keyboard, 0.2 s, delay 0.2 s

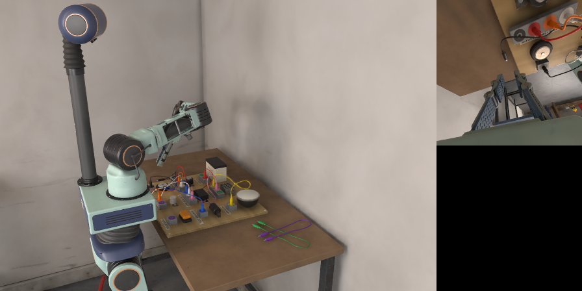R -291 763 1851, -43 89 -14, 30 0 -95, 28. Base. Camera 873, 0 35 94, 100 1 0

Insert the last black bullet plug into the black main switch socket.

> d2 f17 k2 q1 j5
